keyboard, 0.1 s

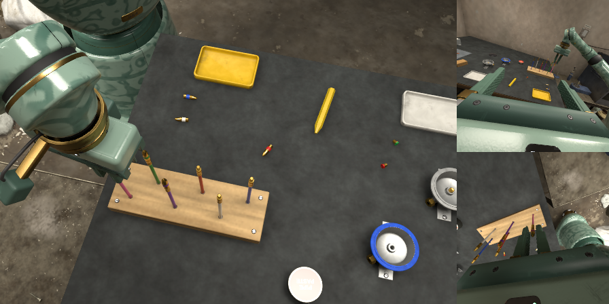R -151 488 188, 0 100 -1, -93 1 36, 14. L 151 386 624, -18 10 -98, -98 -6 18, 110. Camera 627, 0 92 40, 100 0 0

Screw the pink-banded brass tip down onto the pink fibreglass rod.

R> w1 q13
